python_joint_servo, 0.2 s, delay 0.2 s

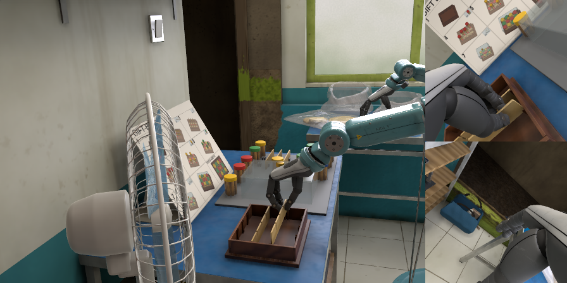R joints -26 42 16 144 32 -76 26, 316 -332 869, -6 0 -100, 100 0 -6, 96, tips 15 -12 123, 21 106 124, 4 106 125. L joints 11 74 -17 78 79 -32 -6, 480 582 846, 9 2 -100, -99 -6 -9, 0, tips 16 -39 124, 21 -53 125, 4 -53 124. Torso joints 308. Base. Camera 222 1514 1300, 41 -87 -28, -91 -41 -6
right.servo_j([-0.452, 0.740, 0.282, 2.512, 0.555, -1.325, 0.452])
right.gripper.move(0.096)
right.move_thumb(0.015, -0.012, 0.123)
right.move_index(0.021, 0.106, 0.124)
right.move_middle(0.004, 0.106, 0.125)
left.servo_j([0.188, 1.283, -0.300, 1.363, 1.385, -0.558, -0.105])
left.gripper.move(0.000)
left.move_thumb(0.016, -0.039, 0.124)
left.move_index(0.021, -0.053, 0.125)
left.move_middle(0.004, -0.053, 0.124)
torso.move(0.308)
base.move(0.000, 0.000, 0.000)

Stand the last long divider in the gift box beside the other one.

left.servo_j([0.193, 1.272, -0.300, 1.347, 1.406, -0.563, -0.131])
left.move_thumb(0.017, -0.050, 0.120)
left.move_index(0.020, -0.046, 0.122)
left.move_middle(0.004, -0.050, 0.123)
